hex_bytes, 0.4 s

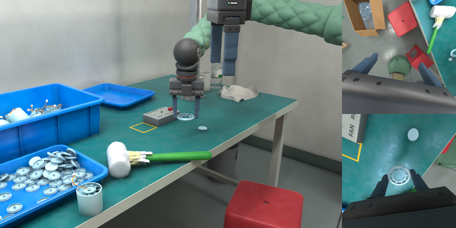R 52 364 1001, 0 100 0, 100 0 -4, 60. L 97 112 598, 0 100 0, -6 0 100, 110. Camera 1206, 0 34 94, 100 -1 0

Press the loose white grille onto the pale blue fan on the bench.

4765F45CA7FA7FD41E9048087FB806800800801000
